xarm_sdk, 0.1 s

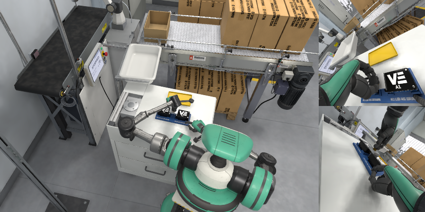R 398 244 -1, 17 29 -94, 49 81 34, 0, tips 32 78 95, 29 110 121, 5 40 64, -10 37 58, -22 37 54. L 436 407 95, 0 0 -100, -83 -56 0, 24, tips 18 -27 124, 24 -66 125, 5 -66 125, -10 -43 56, -22 -42 51. Base. Camera -559 -17 1433, 56 30 -77, 49 -87 1
right.set_servo_cartesian([397.8, 243.8, -1.5, 160.4, 0.0, 148.8])
right.set_gripper_position(0)
right.move_thumb(32.4, 77.9, 94.5)
right.move_index(29.3, 110.0, 121.5)
right.move_middle(5.3, 40.1, 63.5)
right.move_ring(-9.9, 37.4, 58.4)
right.move_little(-22.2, 37.2, 54.3)
left.set_servo_cartesian([435.5, 407.3, 94.7, 179.9, 0.2, -56.0])
left.set_gripper_position(212)
left.move_thumb(18.0, -27.3, 124.1)
left.move_index(24.1, -66.2, 125.2)
left.move_middle(5.3, -66.2, 124.5)
left.move_ring(-10.0, -42.8, 55.7)
left.move_little(-21.9, -41.8, 50.6)
base.move(0.0, 0.0, 0.0)

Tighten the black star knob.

right.set_servo_cartesian([399.2, 243.6, -2.9, 160.8, 0.1, 148.6])
right.move_thumb(32.8, 77.8, 94.7)
right.move_index(26.8, 106.2, 122.7)
right.move_middle(5.2, 40.1, 63.5)
right.move_ring(-9.9, 37.5, 58.4)
right.move_little(-22.0, 37.3, 54.2)
left.set_servo_cartesian([435.5, 409.3, 93.4, 179.8, 0.2, -66.6])
left.set_gripper_position(81)
left.move_thumb(9.0, -62.0, 109.1)
left.move_index(21.4, -46.4, 118.2)
left.move_middle(5.4, -51.0, 118.4)
left.move_ring(-10.5, -42.3, 56.3)
left.move_little(-21.5, -41.9, 50.5)
base.move(0.1, 0.0, 0.0)
